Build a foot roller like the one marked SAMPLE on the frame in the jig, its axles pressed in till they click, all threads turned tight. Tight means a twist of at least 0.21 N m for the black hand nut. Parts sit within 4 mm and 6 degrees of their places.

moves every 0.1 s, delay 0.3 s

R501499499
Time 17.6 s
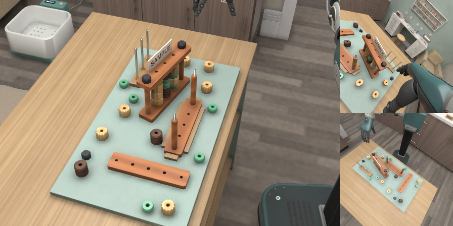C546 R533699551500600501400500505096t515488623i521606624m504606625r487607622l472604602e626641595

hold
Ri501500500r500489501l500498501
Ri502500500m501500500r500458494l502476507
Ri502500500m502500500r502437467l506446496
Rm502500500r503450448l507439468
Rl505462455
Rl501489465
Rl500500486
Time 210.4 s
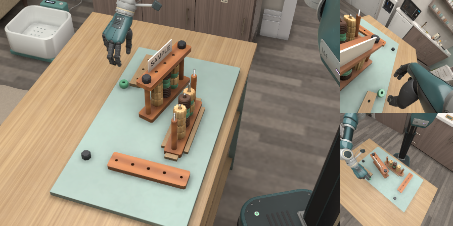C546 R457730532500600500455500411053t515513624i524581625m507581625r490540566l479539559e541657568

R502514499
R502505499500498500500
hold
hold
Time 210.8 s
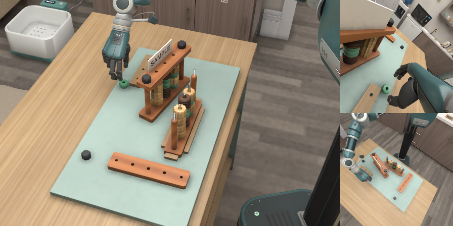C546 R455745532499600500470500405053t515513624i524581625m507581625r490540566l479539559e535667560

hold
R501507499t500505500i500495500m500495500
R502516499501500500500
R503521499t500505500i500495500m500495500
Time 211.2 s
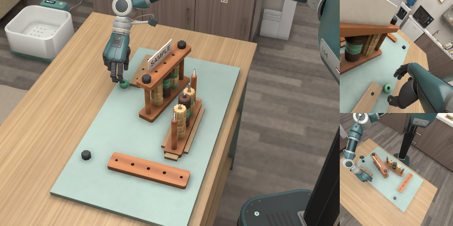C546 R455747532499600500472500404053t515513624i524581625m507581625r490540566l479539559e535668558

R502518499t500504500i500495500m500495500
R502515499t500504500i500495500m500495500
R502511498t500504500i500495500m500495500
R502506499t500504500i500495500m500495500
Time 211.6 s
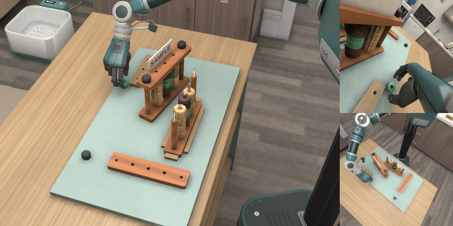C546 R455753533500600501472500404042t515518624i524575625m507576625r490540566l479539559e534672556

Rt500504500i500495500m500495500
Rt500505500i500495500m500495500
Rt500505500i500498500m500495500
Rt500501500m500499500
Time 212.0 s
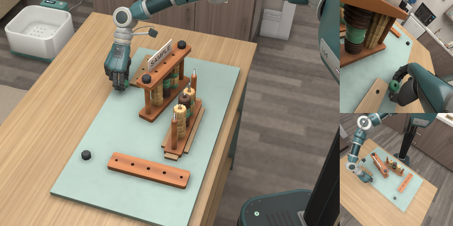C546 R455758533499600501472500404031t515523624i524569625m506569625r490540566l479539559e533675553

Rt501506499i499497499m500498499r500500499
Rt501510497i499495498m500496498r500500497l500500498
R502497499t501509498i499496499m500497499
R502489499t501509498i500495499m500496499r500500497l501500497
R502480498r500500497
R502470499r500500497l501501498
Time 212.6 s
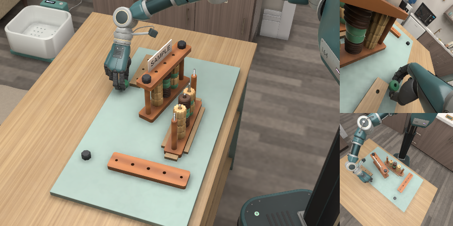C546 R455758533499600501472500404027t515525624i524567625m507566625r490540564l479539558e533675553

R503463498r500500497l500500498
R504455497
R506450496i499495499r500501497l500500498
R509447494
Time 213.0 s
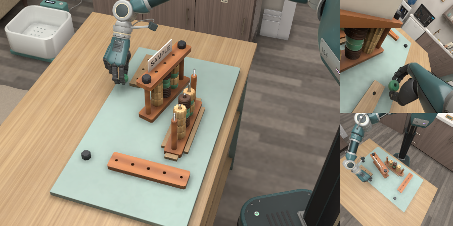C546 R455749532499600501472501404026t515525624i524567625m507566625r490540561l479540555e535671557

R511447492500501500500e511474516
R514451490500505500500r500501499l500501499e514474517
R516456490500509500500
R518464489500514500500
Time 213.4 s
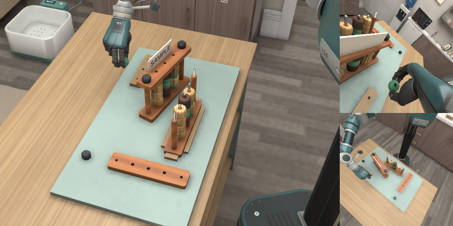C546 R458729531499600501471500404026t515525624i524567625m507566625r490541558l479540553e539661565

R518470487500517500500t501510498i499494499m499495498r499501499l500501499
R521475485499518499500t501511498
R523479483499519499500t501512497i499493498m500494498r500501499
R526483482500519500500r500501499
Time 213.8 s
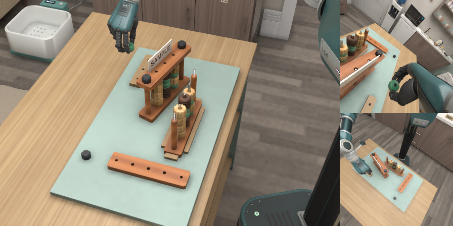C546 R464712527499600501457501410026t515525624i524567625m507566625r490542557l478541552e548652573

R528487481500519500500
R529491480500519499500
R529496479500519499500
R529499479500519499500
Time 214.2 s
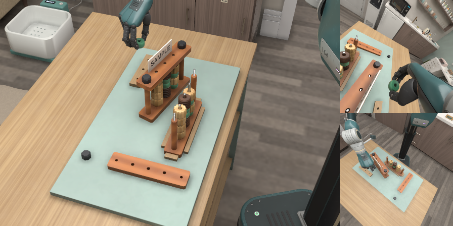C546 R474704520499600501435500424026t515525624i524566625m507565625r490543556l478542551e557648580

R529501479500519500500
R529501479500519500500
R530502479500519499500
R529502480500519500500
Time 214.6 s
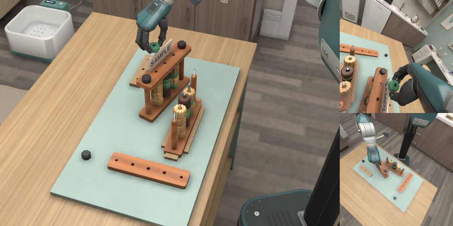C546 R485703512500600501417500445026t515525624i524566625m507565625r490543556l478542551e563648583

R529503480500519500500
R528506480499520500500e485496491
R528510480500519499500e479495488
R525516482500516499500e477499485
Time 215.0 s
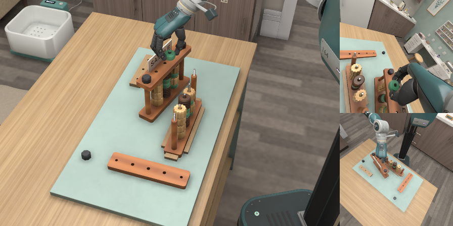C546 R497704504499600501405499469026t515525624i524566625m507565625r490543556l478542551e563648583

R522522484500513500500e477502485
R516525489500507500500e484506490
R510523493
R505515497
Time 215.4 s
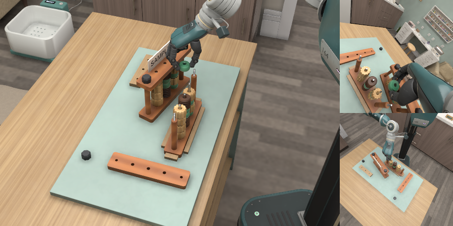C546 R507709496500600500400500494026t515525624i524566625m507565625r490543556l478542551e554647578

hold
hold
hold
R501499499500501500500
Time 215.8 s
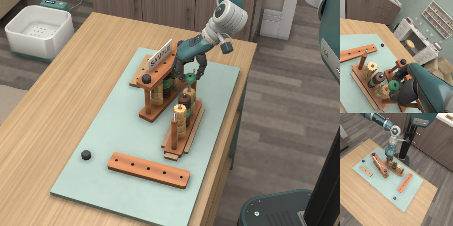C546 R510717494500600500400500497026t515525624i524566625m507565625r490543556l478542551e549650574

R501500501
R501501501
R501503501
R501505500
R501506499
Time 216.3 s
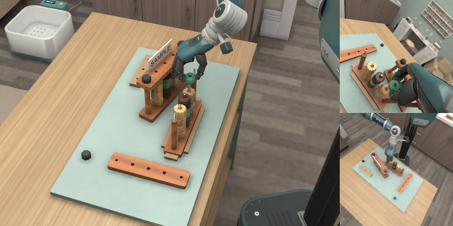C546 R510717495500600500400500498026t515525624i524566625m507565625r490543556l478542551e549650574

R501506499
R501505499
R502505499500500501500
R502505499
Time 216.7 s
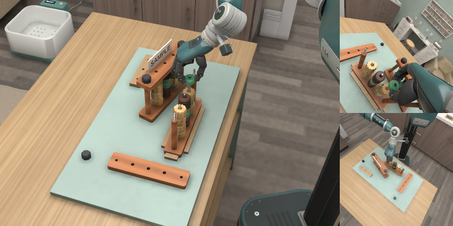C546 R510720495500600500400500498026t515525624i524566625m507565625r490543556l478542551e549651575

R502505499
R501505499
R501506499
R501506499
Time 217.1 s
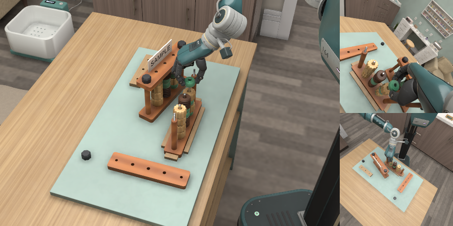C546 R510722495499600500400499498026t515525624i524566625m507565625r490543556l478542551e549652574

R501505499
R501505499
R501505499
R501505499
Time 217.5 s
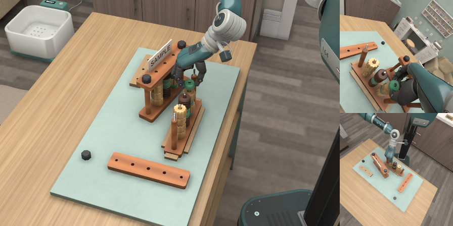C546 R510725495499600500400499498026t515525624i524566625m507565625r490543556l478542551e548653574

R502505499
R502505499
R501504500
R501502500
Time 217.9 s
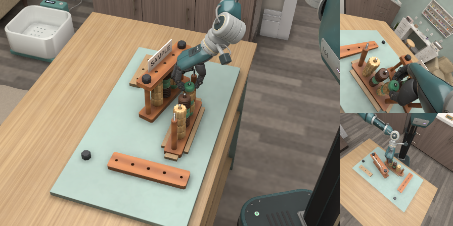C546 R510727495499600500400499498026t515525624i524566625m507565625r490543556l478542551e548654574

hold
hold
Rt500506499i499497499m500497499
Rt500499500i500499500m500499500
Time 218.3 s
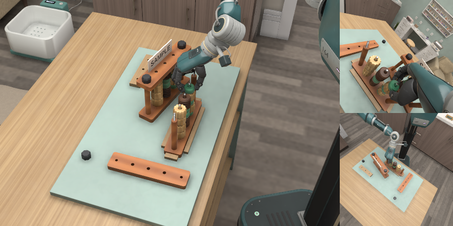C546 R510728495499600500400499498026t515525624i524566625m507565625r490543556l478542551e548655573

Ri500501500m500501500
Rt500499500i500502500m500502500
Rt500498500i500502500m500503500
Rt500497500i500503500m500503500
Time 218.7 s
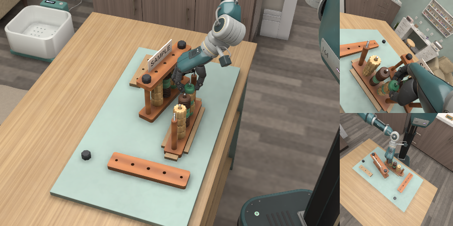C546 R510728495499600500400499498028t515523624i524567625m507566625r490543556l478542551e548655573

Rt500495500i500505500m500507500r500499502l501498502
Rt500497500r500498506l501498503
Rt500499500r500499505l500498506
Rr500499503
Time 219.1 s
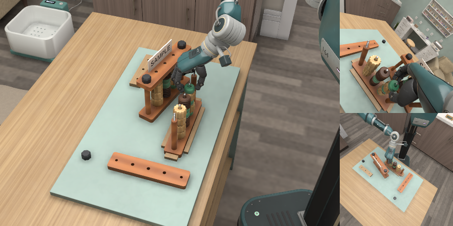C546 R510728495499600500400499498033t515521624i524570625m507569625r490543556l478542551e548655573

R501497499i499501500r500500502
R501493499r500500502l501500502
R501489499r500500502
R501487499r500500502l501500502e502493503
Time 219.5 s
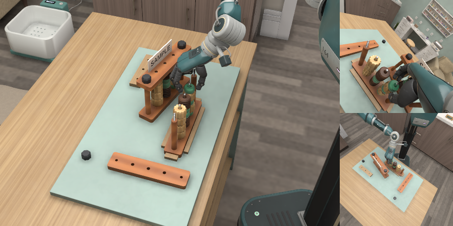C546 R510728495499600500400499498040t515519624i524574625m507575625r490541562l478539557e548655573

R501490499r500500502e503494502
R501494498e502496501
R502498499r500499501
Rr500499501
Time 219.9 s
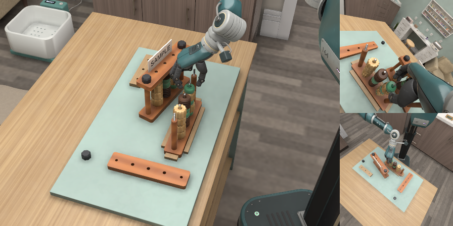C546 R510724495499600500400499498040t515519624i523574625m507575625r490541564l479539559e548653574

hold
hold
R496496488500493500500t500497500i500503500m500503500
R490492478500486500500t500492500i500508500m500508500
R487490472500482500500t500487500i500513500m500513500
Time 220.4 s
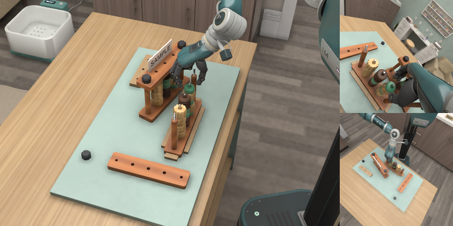C546 R510723495499600500400499498040t515519624i523574625m507575625r490540566l479539560e549652574

R487489471500481500500t500485500i500515500m500515500
R487489471500480500500
R487489471500480501500e488490488
R487489471500480501500e488490488
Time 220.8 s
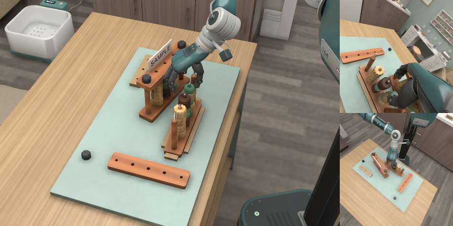C546 R506721486499600500402500479060t515509625i523585626m507585626r490540566l479539560e545651571

R487489471499480500500e488489486
R487489471499481500500
R487489472499481500500
R487491471500480500500
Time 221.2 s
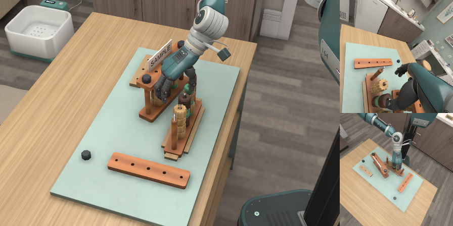C546 R500716475499600501412500452076t515501624i523592625m507593625r490540566l479539560e539647565

R487492471500480501500
R487495470499481501500
R487499470499481500500
R487505471500480500500
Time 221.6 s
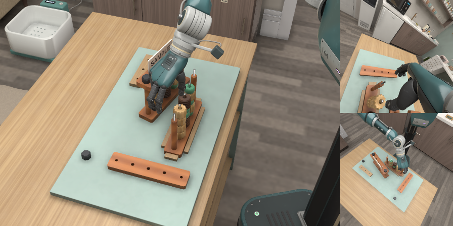C546 R494712463500600501430500429076t515501624i523592625m507593625r490540566l479539560e533642558

R487510472500480501500e484507473
R488518474500482501500e485512473
R490527476500485500500
R492539479500491500500
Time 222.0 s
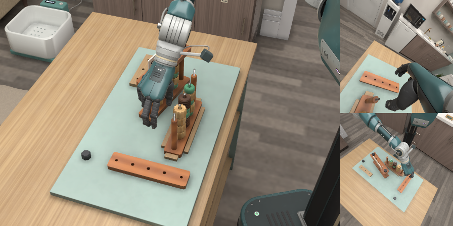C546 R488713451499600501452501412076t515501624i523592625m507593625r490540566l479539560e527641548

R493548483
R496551489e493529480
R498547493e496526484
R500539496e498523488
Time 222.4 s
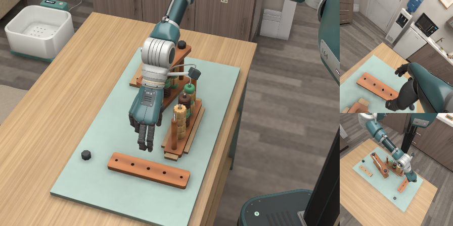C546 R483726442500600501469501405076t515501624i523592625m507593625r490540566l479539560e521649536

R501530498e500520493
R502517500e500512496
Re500504499
hold
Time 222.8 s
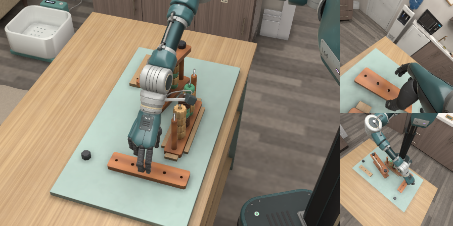C546 R482744439500600501469501405076t515501624i523592625m507593625r490540566l479539560e519660529

R501499499
hold
hold
R502509498t500503500i500498500m500497500
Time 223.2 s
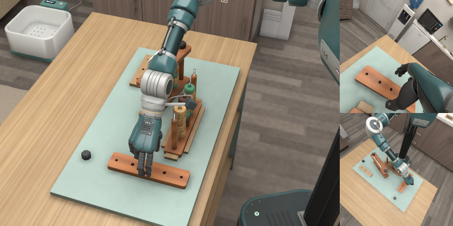C546 R482747439499600501469501405076t515501624i523592625m507593625r490540566l479539560e519662529

R502518498t500505500i500495500m500495500
R502522498t500505500
R501518499499500501500t500505500i500495500m500495500
R501515500t500505500i500495500m500495500
R502511500t500504500i500495500m500495500
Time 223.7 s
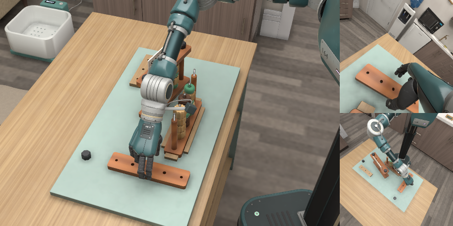C546 R482752439499600501469501405069t515505624i523589625m507589625r490540566l479539560e519665527

R502506499t500504500i500495500m500495500
Rt500504500i500495500m500495500
Rt500504500i500495500m500495500
Rt500499500i500495500m500495500
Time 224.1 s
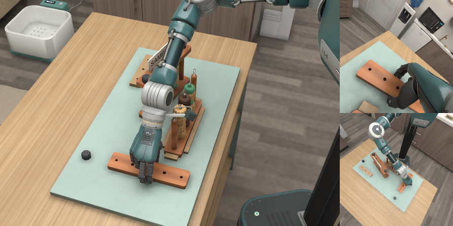C546 R482758439499600500469500405058t515510624i523583625m507583625r490540566l479539560e519669526

Rt500504500i500498500m500498499
Rt501513499i500496500m499495499r500501498l500500498
Rt501523497i500493499m499492498r500500497
Rt502523497i499491499m499491498r500500497l501500497
Rt501523496i499488498m500488497r500500497
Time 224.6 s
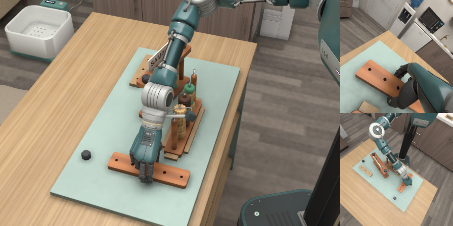C546 R482758439499600500469500405053t515510624i523579626m507579625r490540566l479539560e519670526

R501498499r500500497l501501497
R502493499r500500497
R502486499500501500500r500500497l500500498e498488501
R502478499500506500500r500501497l500500498e497479502
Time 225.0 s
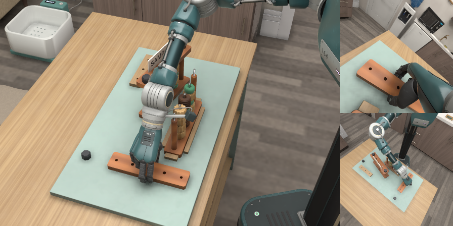C546 R482758439499600500469500405050t515513624i523579626m506579625r490540562l479539556e519670526

R502474500501512500500
R502470501501516500500r500501498l500501498
R503467501500518500500
R503465501500519500500
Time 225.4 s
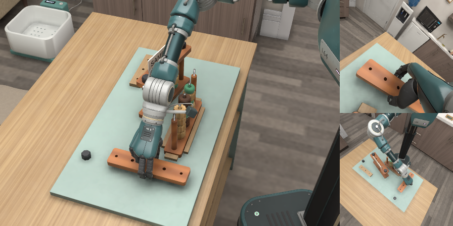C546 R482752439499600500463500407050t515513624i524578625m507579625r490541558l479540553e519665527

R503465502500519500500r499501499l500501499
R504466503500519500500
R505467505500519500500
R506467506500519500500e501486506
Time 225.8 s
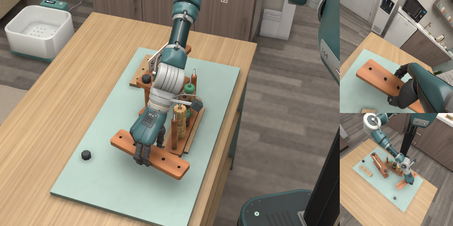C546 R482739440498600500441499419050t515513624i524578625m507579625r490541557l479541552e519658531

R506467508501519500500e502484506
R508469510501519500500e502484505
R510472513501519499500
R512474517500518499500
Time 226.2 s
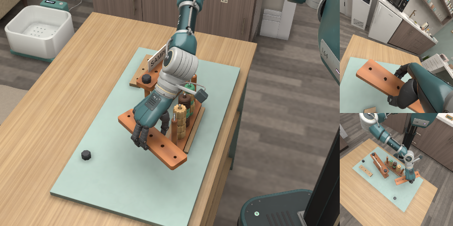C546 R484725442498600500421498439050t515513624i524578625m507579625r490542556l478542551e520653535

R514479521500518499500
R515485524501519500500
R517492526501519500500
R518498527501518500500
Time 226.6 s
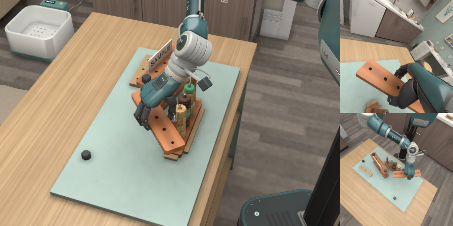C546 R488714449499600500408499462050t515513624i524578625m507579625r490542556l478542551e522648538

R518502528501518500500e506499513
R518504528501519499500e505500510
R517504528501519499500e506502512
R518505528501519499500e506503512
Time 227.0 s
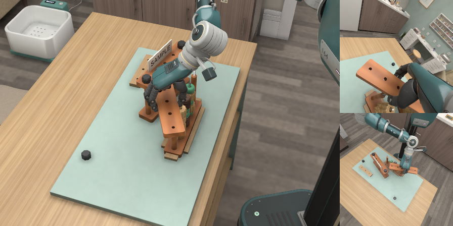C546 R494711460498600500401498488050t515513624i524578625m507579625r490542556l478542551e524646544

R518505528501518500500
R516503525501517500500
R514504522501515499500
R509502513500509499500
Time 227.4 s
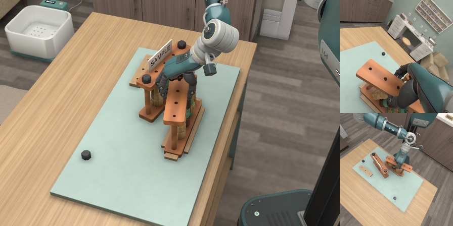C546 R501713472499600500401499516050t515513624i524578625m507579625r490542556l478542551e527647548

hold
hold
R501500498501500500500
hold
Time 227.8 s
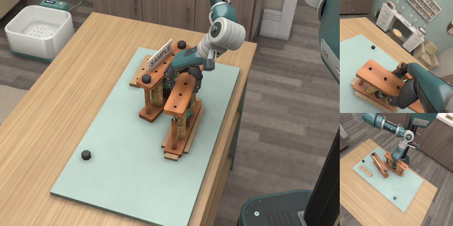C546 R506714480499600500405499532050t515513624i524578625m507579625r490542556l478542551e529649552

R502499499
hold
Rt503523496r500501499
R501500499
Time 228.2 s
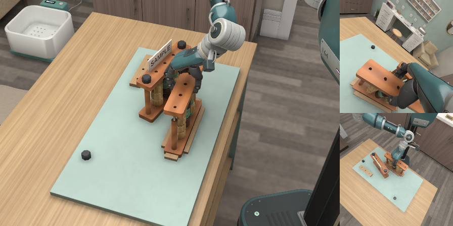C546 R506714480499600501405499532050t515513624i524578625m507579625r490542556l478542551e528649552

R500502500
R500504500
R500505500
R500505500
R501505499
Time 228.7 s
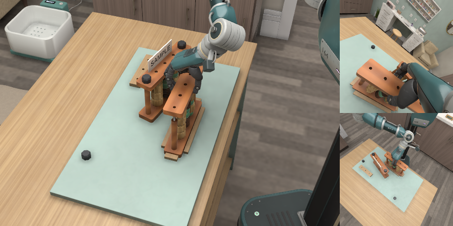C546 R505715480499600501405499532050t516513624i524579625m507579625r490543556l478542551e528649552

R501504499t500523496
R501505499
R501505499
R501505499
